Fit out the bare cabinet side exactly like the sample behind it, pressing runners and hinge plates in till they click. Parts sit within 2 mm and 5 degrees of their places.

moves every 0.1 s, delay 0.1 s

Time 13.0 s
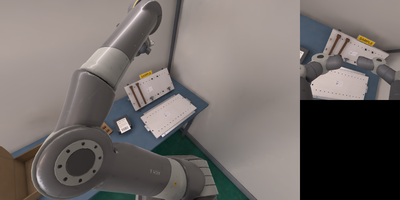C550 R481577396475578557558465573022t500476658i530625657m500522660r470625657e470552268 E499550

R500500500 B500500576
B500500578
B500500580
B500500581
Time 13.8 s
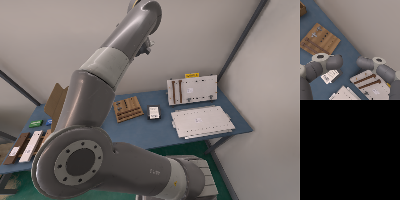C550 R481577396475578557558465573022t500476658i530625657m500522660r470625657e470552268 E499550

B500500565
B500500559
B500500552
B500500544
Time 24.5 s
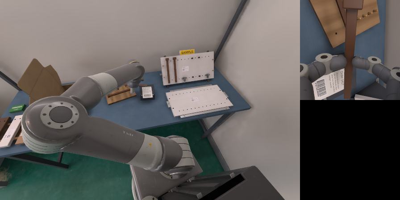C553 R472646401482584551504449586009t500482658i530601674m500514659r470601674e451555278 E477553

R545501503502516508500e503498514
R547506502500516507500
R547507502498517506500
R547507502498518506500
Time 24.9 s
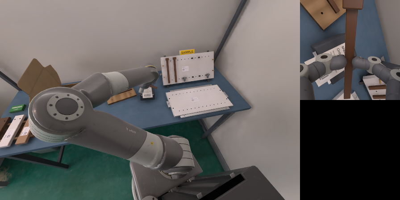C553 R492645402485580558531448579009t500482658i530601674m500514659r470601674e454553284 E477553

R548508501498518505500
R547507500499517505500
R547506500499517505500
R548507499499518504500
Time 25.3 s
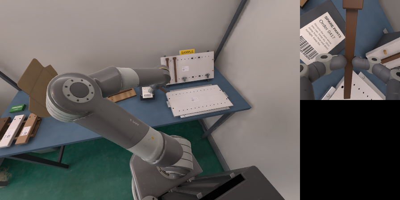C553 R514649402494581559556454569009t500482658i530601674m500514659r470601674e457553296 E477553

R546508498497518504500
R544508496495517504500
R542509495492516504500
R540510493490515504500t500517488m500476485e513506533
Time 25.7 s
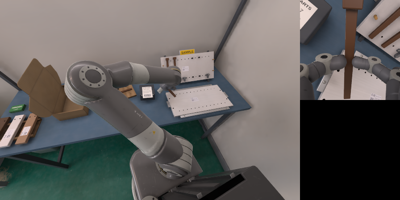C553 R534652401503583556576462553009t500482658i530601674m500514659r470601674e461553308 E477553

R535511492488514504500e512509533
R532512491487513503500e513510532
R529512491486511503500e512513531
R527512491486511502500e513515531
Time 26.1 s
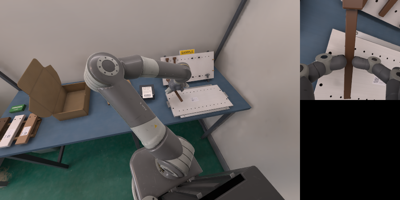C553 R550658397508592539588475540009t500482658i530601674m500514659r470601674e467556323 E477553

R526514490485511502500e513517532
R525515490485511501500
R524519491486511501500
R522520492488509500500
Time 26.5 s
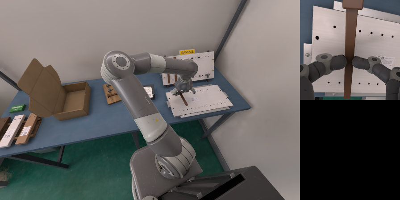C553 R562664393510598516595486529009t500482658i530601674m500514659r470601674e473564337 E477553

R515518495492506500500
R507515497496503500500
R502508499
R500502500500500499500
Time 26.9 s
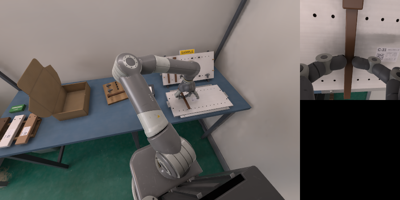C553 R569672390510600502597490521009t500482658i530601674m500514659r470601674e478571347 E477553

hold
hold
R501501499
R501503497500501500500
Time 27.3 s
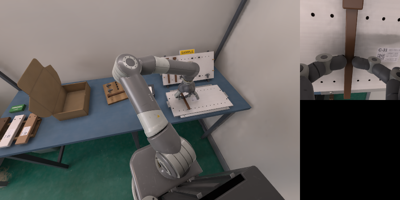C553 R569672390511599502597489521009t500482658i530601674m500514659r470601674e478572347 E477553

R500505497
R500505498
R501505499
R500505499
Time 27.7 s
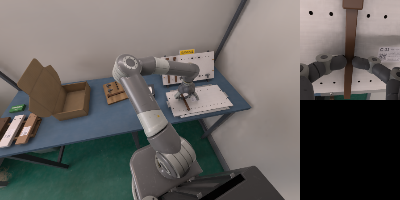C553 R569674389511599502597489520009t500482658i530601674m500514659r470601674e478573347 E477553

R500505500
R500505500
R500505500
R500505500
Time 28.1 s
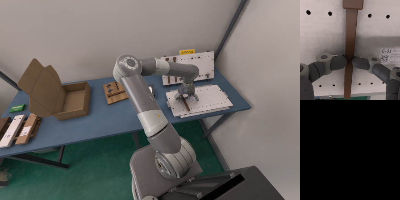C553 R569677389510599502597489520009t500482658i530601674m500514659r470601674e478574348 E477553

R500503500
hold
hold
R500500500t500516489i500499500m500478488r500499500
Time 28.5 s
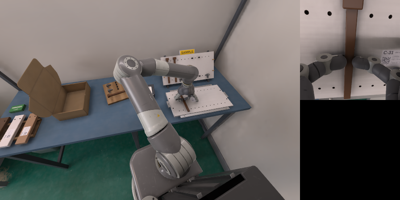C553 R569678389511599502597489520009t500482658i530601674m500514659r470601674e478575349 E477553

R500501500t500511493m500485493
Rt500504498m500494498
Rt500499500i500501500m500501500r500501500
Rt500498500m500502500
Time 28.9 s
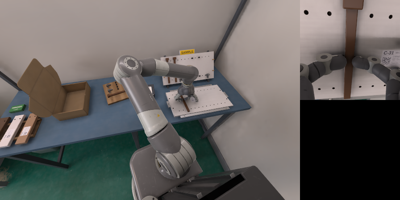C553 R569678389511599502597489520009t500482658i530600674m500514660r470600674e478575349 E477553

Rt500496500m500503499
Rt500495500m500504500
Rt500497500
Ri500512493m500503500r500512493
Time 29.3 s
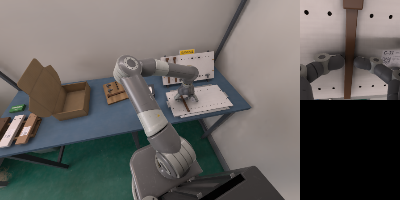C553 R569678389511599502597489520017t500478658i530601674m500517660r470601674e478575349 E477553

R500499500500500501500i500517488m500502500r500517488
R501495499500500503500i500515490r500515490
R502491498499500505500t500504500i500514488m500497500r500514488
R502491497499500507500t500503500i500510491m500498500r500510491
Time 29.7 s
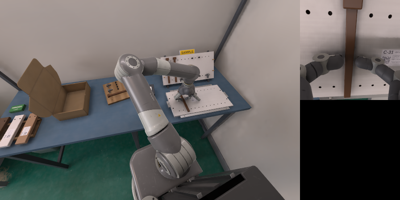C553 R570677388508600502598492520019t500477658i530615665m500520660r470615665e480573349 E477553

R501494498499500507500t500504500i500507493m500497500r500508493
R501497499499500504500t500501500i500502499r500502499
Rt500501500i500502498r500502499
Ri500499502m500498500r500498502
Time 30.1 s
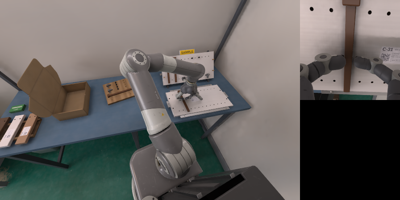C553 R570675387500600500598500520013t500480658i530624657m500517660r470625657e486569350 E477553

Rt500503500i500501499m500497500r500500499
Rt500505500m500495500
Ri500501499
Rt500504500m500495500
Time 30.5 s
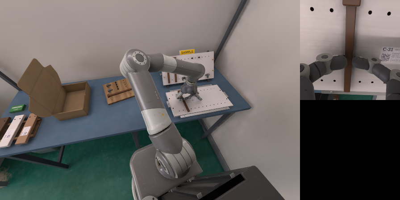C553 R570675388500600500598500520006t500483658i530624657m500513660r470620661e486569350 E477553

Rt500504500m500495500
Rt500504500
Rt500504500m500497500
R500503500t500500499m500499500e499505503
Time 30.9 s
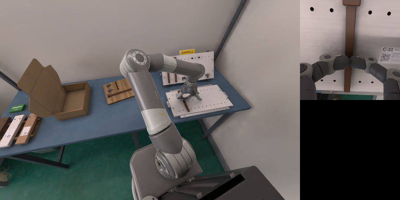C553 R570675388500600500598500520000t500487658i530625657m500508660r470619662e486569350 E477553

R500506500t500501499i500497503m500497499r500503497
R500507500i500494505r500502498
R500507500i500493506r500502499
R500507500r500502498
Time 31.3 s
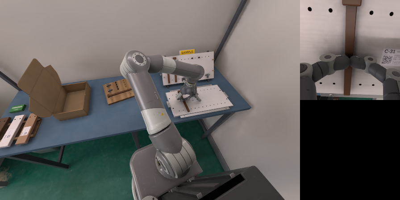C553 R570677388500600500598500520000t500487658i530621660m500508660r470618663e486571351 E477553

R500508500i500497503
R500510500i500498502r500499500
R500512500i500499501r500496503
Ri500502498
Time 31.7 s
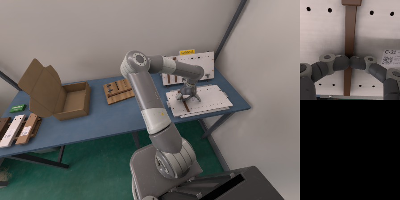C552 R570678388500600501598500520000t500487656i530617664m500508659r470618662e486571352 E477553

hold
hold
R500499500
R498486500501499500500i500505496
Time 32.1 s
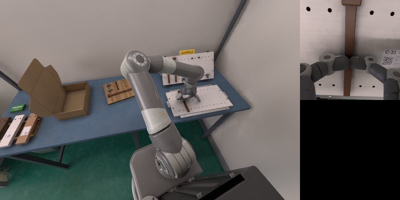C552 R570678388500600501598500520000t500487656i530615665m500508659r470615664e486571352 E477553

R489471502506497499500t500498500m500502500r500502498e487480479
R480461503510494498500t500493500i500505496m500509500r500507495e478473466
R473461504513491497500t500490500i500505496m500513500r500509493e475470457
R471464505514490496500t500491500i500505495e474472453
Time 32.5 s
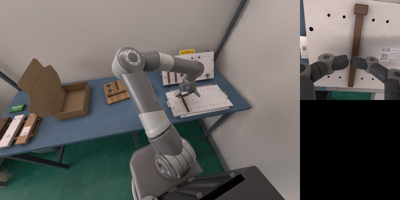C553 R564664389502599512596495526005t500484657i530620661m500512660r470620661e481563343 E477553

R470466505515491496500m500507500e474476451
R469468505515491495500t500497500i500504496m500503500r500501499e475482450
R469470505515490494500i500503497e475488450
R467472506514489494500i500503497e476493452
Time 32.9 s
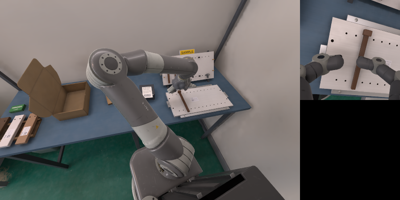C553 R551650392506594535591480537021t500477657i530620661m500521660r470624658e469553321 E477553

R464476506513488494500r500502498e477499454
R462481506512488494500i500503497r500502498
R458488507510487493500i500503497
R455494507508485493500i500503497
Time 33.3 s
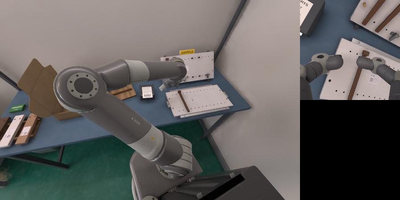C553 R534639395507584553580464548022t500476657i530618662m500521660r470623659e459552300 E477553

R452503506506484493500i500503497r500503497
R451510506503483493500i500503497
R451515505501483494500i500504496
R451517506501482495500
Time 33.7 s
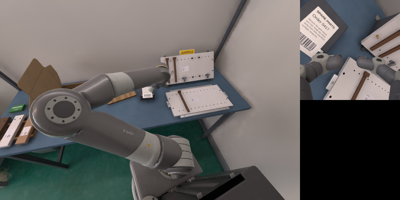C553 R513641398502580560561452563022t500476658i530616665m500521660r470623659e451557286 E477553

R453516506501482495500i500506495
R454515506501482495500
R456513506501482496500
R458512506501481497500i500505496
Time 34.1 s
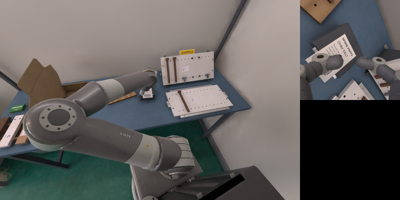C553 R492649400492580560538447576022t500476658i530617663m500521660r470623659e448560280 E477553

R459511506500482497500i500505496
R459511507499482495500i500505496e496506504
R459512507497483494500i500504496
R461512507494485493500i500503497
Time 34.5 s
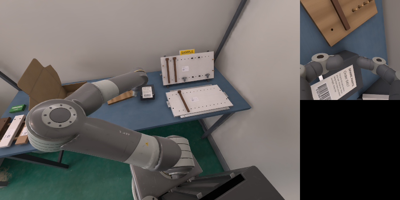C553 R473654403482581556511445583022t500476658i530622659m500521660r470623659e447562281 E477553

R463511507492486492500
R465510507490487491500
R467510507489488491500
R470510507488490491500e494515522
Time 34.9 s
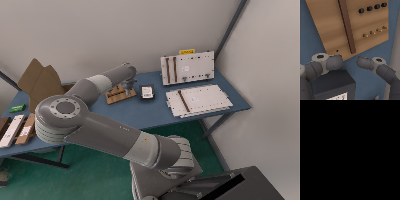C553 R456659406483590540486458590022t500476658i530624657m500521660r470623659e445564287 E477553

R471511507488490491500e494518525
R471512507488490491500e497517528
R473515506488490492500e499517530
R477517505489491494500e499518530
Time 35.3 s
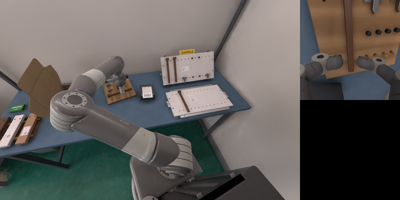C553 R444664409492598520468478592022t500476658i530625657m500521660r470623659e443571297 E477553

R484517504492494497500
R492514502496497499500
R497508501
R499502500500499500500
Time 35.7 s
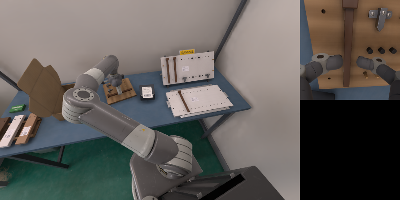C553 R438672410496599509460490591022t500476658i530625657m500521660r470623659e443578307 E477553

hold
hold
R500504500
R500509500500501501500
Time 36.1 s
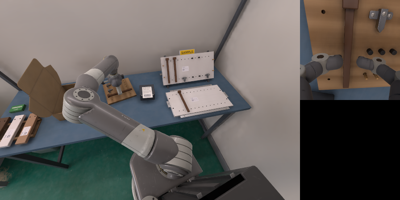C553 R437672410496599510459490591022t500476658i530625657m500522660r470623659e443579307 E477553

R500513500
R500514500
R501512499
R501509500
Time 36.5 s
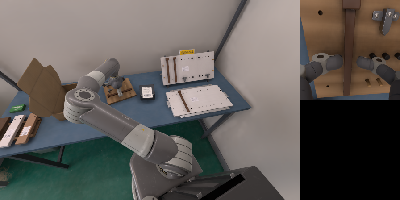C553 R437677410495599509460490591022t500476658i530625657m500521660r470623659e442581308 E477553

R500505500
hold
hold
Rt500505500m500495500r500502498
hold
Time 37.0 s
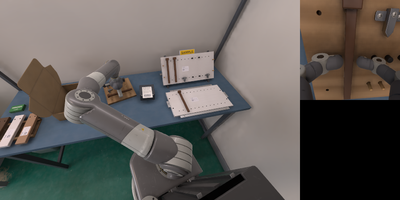C553 R437679410495599509460489591022t500476657i530625657m500521660r470623659e442582309 E477553

Rm500495500
Rt500503500m500495500
Rt500498500m500495500
Rt500501499i500499501m500495498
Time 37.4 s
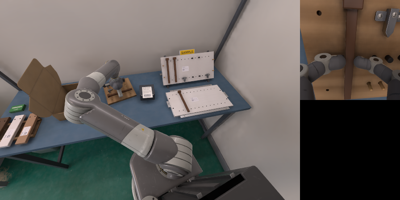C553 R437679410495599510460489591013t500480658i530625657m500516660r470622660e442582309 E477553

Rt500508495i500494505m500486491r500499500
Rt500515491i500493506m500479485r500496503
Rt500516490i500492506m500477484r500493505
Rt500518490i500492506m500476485r500494504
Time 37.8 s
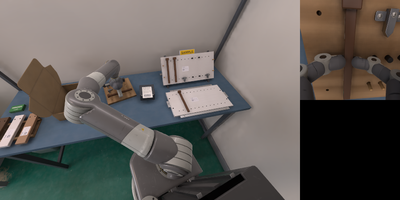C553 R437679410495599510460489591009t500480657i530620661m500513659r470617664e442582309 E477553

Ri500492506r500497502
Ri500492505r500499500
Ri500492505m500475484
R500497500i500492505
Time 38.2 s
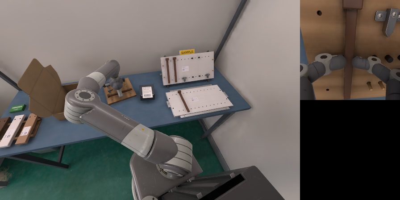C553 R437679410495599509460489591009t500481658i530611668m500514659r470606672e442582309 E477553

R501491500i500492505r500504497
R506480499503502501500i500492505e501490490
R514469498506506504500e502481480
R521463496509508506500e504474474
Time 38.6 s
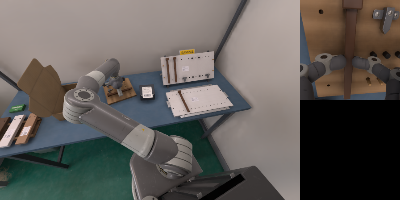C553 R439675409495599511461488591009t500481658i530601674m500513659r470602674e442579306 E477553

R526463496511510507500e506473471
R528466496511511508500e507475471
R528468496511511508500
R529470496511511509500
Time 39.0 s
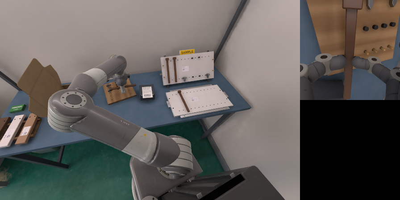C553 R449659408487595528477470592009t500481658i530598676m500513659r470602674e445568294 E477553

R530472496510512509500
R532475496509512509500e509484481
R533478497508512510500e508487485
R536482497507514510500e508489489
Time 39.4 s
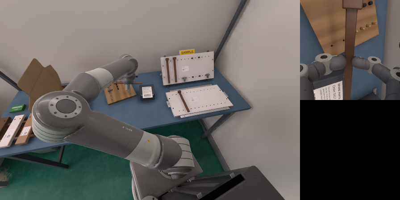C553 R462646407480587545499453588009t500481658i530598676m500513659r470602674e449558284 E477553

R540487498505515509500
R541494499502515508500
R543501500500516506500
R543506500499517505500
